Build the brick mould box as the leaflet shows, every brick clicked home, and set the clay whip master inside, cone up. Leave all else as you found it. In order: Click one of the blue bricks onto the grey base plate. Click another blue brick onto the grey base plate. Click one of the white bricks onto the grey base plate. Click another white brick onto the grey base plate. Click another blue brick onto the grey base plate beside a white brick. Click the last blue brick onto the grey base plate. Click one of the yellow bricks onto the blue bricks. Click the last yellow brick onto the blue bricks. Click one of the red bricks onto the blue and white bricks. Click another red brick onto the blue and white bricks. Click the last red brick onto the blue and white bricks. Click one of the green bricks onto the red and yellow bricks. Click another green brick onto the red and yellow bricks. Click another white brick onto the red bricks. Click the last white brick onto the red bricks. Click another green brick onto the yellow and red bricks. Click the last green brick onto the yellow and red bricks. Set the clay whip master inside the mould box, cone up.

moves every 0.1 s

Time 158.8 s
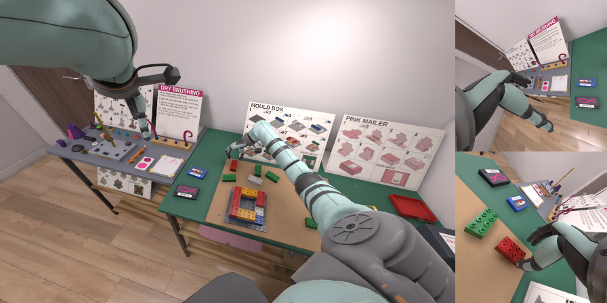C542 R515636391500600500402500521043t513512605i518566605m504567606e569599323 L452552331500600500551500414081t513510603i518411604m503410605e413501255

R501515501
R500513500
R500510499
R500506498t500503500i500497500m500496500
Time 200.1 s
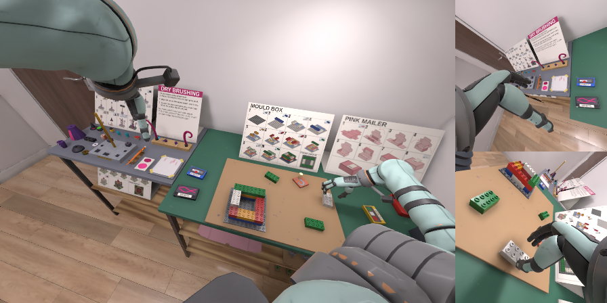C542 R615635341500600500408500540043t513512604i518567605m503567605e619587265 L451552331500600500551500414081t513510603i518411604m503410605e412502255

R500506499
R500514499
R500515499
R500513499
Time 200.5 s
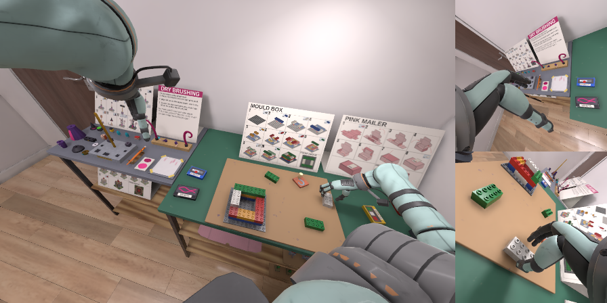C542 R615641342500600500408500540043t513512604i518567605m503567605e617589266 L451552331500600500551500414081t513510603i518411604m503410605e412502255

R499510499
R499507498t500503500i500497500m500498500
R500503498t500505500i500495500m500496500
R500500499m500496500
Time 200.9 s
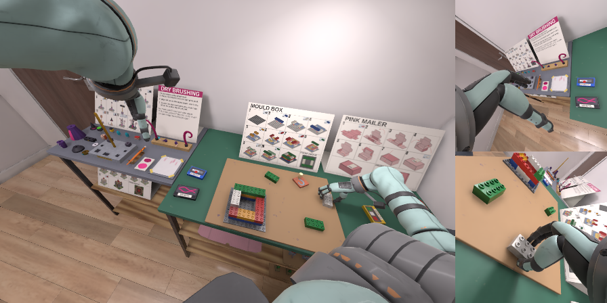C542 R615644341500600500408500540037t513514604i518564605m503564605e616592266 L451552331500600500551500414081t513510603i518411604m503410605e412502255

Rt500504500i500495500m500496500
Rt500504500i500495500m500496500
Ri500495500m500496500
Rt500503500i500495500m500496500
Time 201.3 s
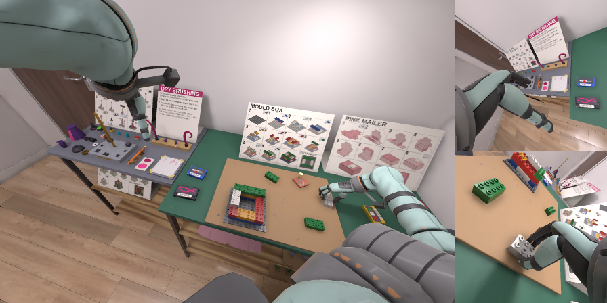C542 R615645342500600500408500540029t513517604i518559605m503560605e616592266 L451552331500600500551500414081t513510603i518411604m503410605e412502255

Rt500498500i500501500m500496500
Rt500501500i500499500m500501500
R500494499t500505499i500497499m501500500
R500489499t501511498i499493498m500499499
R499484498t501512498i499492498m500497499
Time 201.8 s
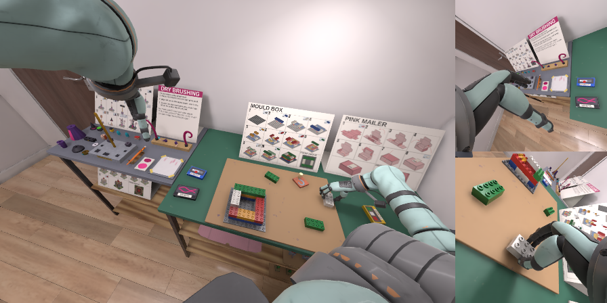C542 R615643342500600500408500540028t513518604i518558605m504560605e617591266 L451552331500600500551500414081t513510603i518411604m503410605e412502255

R497482498
R488483497m500497499
R476484494500499500500
R463485492500497500500
